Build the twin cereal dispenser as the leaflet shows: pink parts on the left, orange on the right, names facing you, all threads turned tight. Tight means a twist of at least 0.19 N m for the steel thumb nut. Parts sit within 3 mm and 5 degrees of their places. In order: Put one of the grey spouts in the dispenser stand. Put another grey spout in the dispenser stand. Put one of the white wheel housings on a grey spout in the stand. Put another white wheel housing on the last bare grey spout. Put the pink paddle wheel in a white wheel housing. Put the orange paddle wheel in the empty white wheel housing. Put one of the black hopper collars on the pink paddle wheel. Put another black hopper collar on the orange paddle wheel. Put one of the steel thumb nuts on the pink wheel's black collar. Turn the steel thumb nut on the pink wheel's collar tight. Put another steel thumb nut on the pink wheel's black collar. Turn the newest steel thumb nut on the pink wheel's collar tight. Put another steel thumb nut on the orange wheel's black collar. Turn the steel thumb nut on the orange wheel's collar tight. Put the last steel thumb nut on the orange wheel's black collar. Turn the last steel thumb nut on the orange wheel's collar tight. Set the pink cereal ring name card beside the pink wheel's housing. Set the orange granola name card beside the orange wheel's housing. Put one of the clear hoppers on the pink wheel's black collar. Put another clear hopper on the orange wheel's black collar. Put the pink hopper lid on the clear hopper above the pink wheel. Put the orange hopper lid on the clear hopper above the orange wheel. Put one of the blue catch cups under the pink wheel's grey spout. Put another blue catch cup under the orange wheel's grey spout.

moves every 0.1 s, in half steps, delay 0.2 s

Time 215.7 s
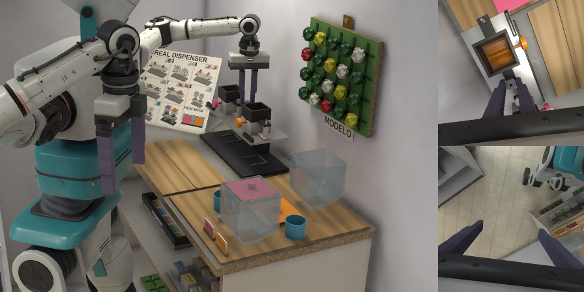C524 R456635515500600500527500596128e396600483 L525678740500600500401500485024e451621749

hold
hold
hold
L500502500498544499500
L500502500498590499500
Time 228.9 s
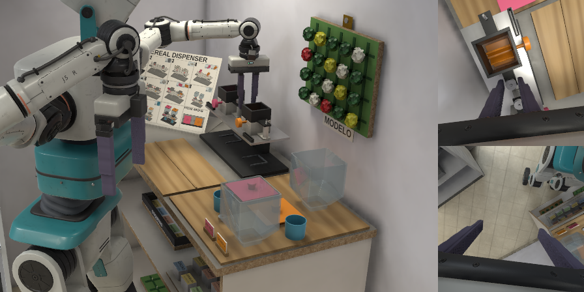C524 R456635515500600500527500596128e396600483 L525681740500600500404500470032e451621749

L500500500500442500500
hold
hold
L500500500500500500468
hold
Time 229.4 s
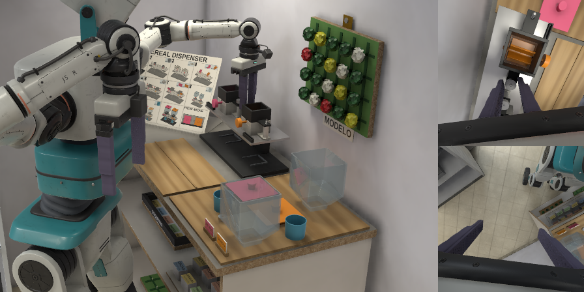C524 R456635515500600500527500596128e396600483 L525681740500600500434500425032e451621749

hold
hold
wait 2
L500500500500544500500
L500500500500588500500e499506502
L500500500500602500500
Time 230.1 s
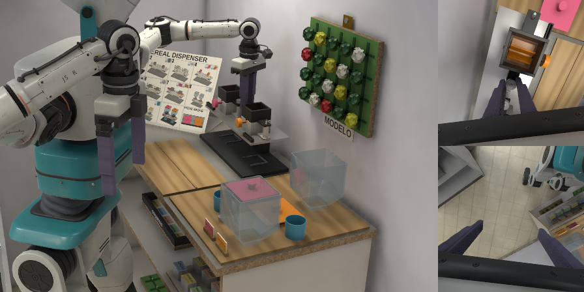C524 R456635515500600500527500596128e396600483 L525681740500600500435500424024e451621749

L500500500500602500500
L500500500500600500500
L500500500500600500500
L500500500500602500500
L500500500500602500500
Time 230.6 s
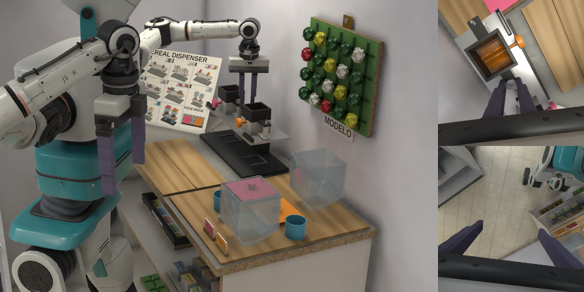C524 R456635515500600500527500596128e396600483 L525681740500600500400500506024e451621749

L500500500500602500500
L500500500500602500500
L500500500500602500500
Re501500498 L500500500500602500500e502508501
L502500501500602500500
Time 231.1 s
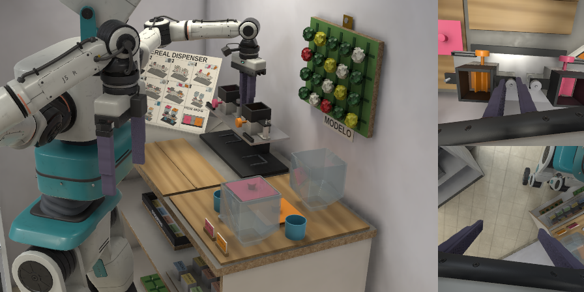C524 R456635515500600500527500596128e396600483 L525681740500600500450500587024e451621749

L502500501500602500500
L502500501500600500500
L502500501500600500500
L502500501500602500500
L502500501500602500500
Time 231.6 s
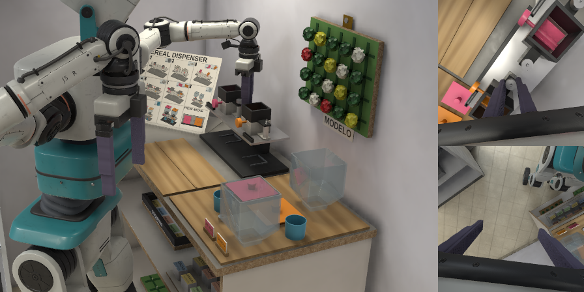C524 R456635515500600500527500596128e396600483 L525681740500600500544500590024e451621749

L503500499500602500500
L503500499500602500500
L503500499500602500500
L501500498500602500500
L501500498500602500500
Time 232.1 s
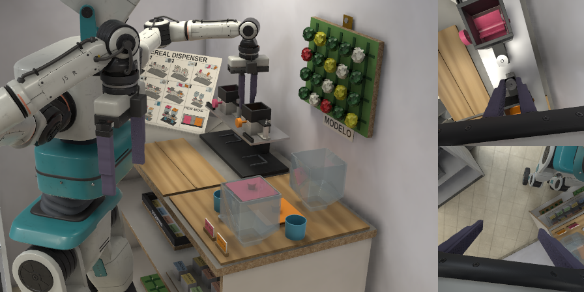C524 R456635515500600500527500596128e396600483 L525681740500600500599500513024e451621749

L501500498500602500500
L501500498500600500500e502506501
Re496494502 L501500498500600500500
L501500498500602500500
L501500498500596500510
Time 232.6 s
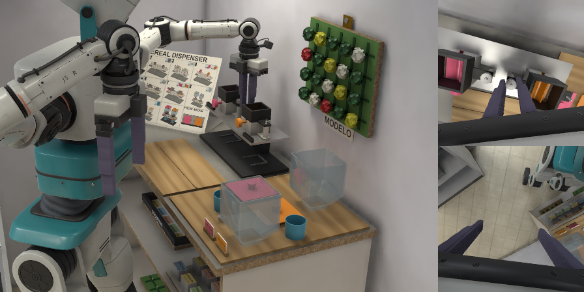C524 R456635515500600500527500596128e396601483 L525681740500600500566500425024e451621749

L501500498500558500508
L500500500500520500500
L500500500
L499500502500492500500
L500500500500454500500e499506502
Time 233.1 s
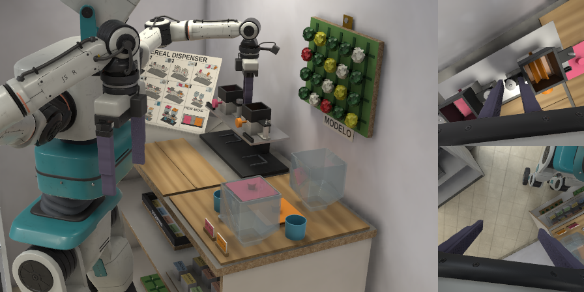C524 R456635515500600500527500596128e396600483 L525681740500600500506500400034e451621749

L500500500500416500500
L500500500500402500500
L499500502500400500500
L499500502500398500500
L500500500500398500500
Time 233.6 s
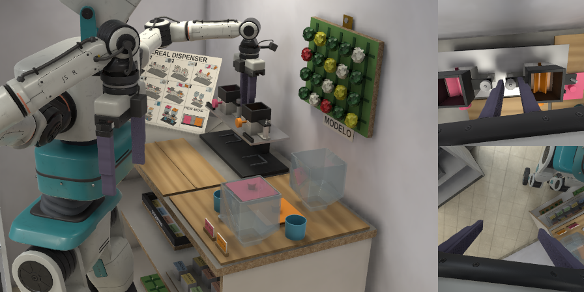C524 R456635515500600500527500596128e396600483 L525681740500600500556500417032e451621749

L500500500500398500500
L500500500500398500500
L500500500500400500500
Re501500498 L500500500500400500500e503506499
L498500499499398502500
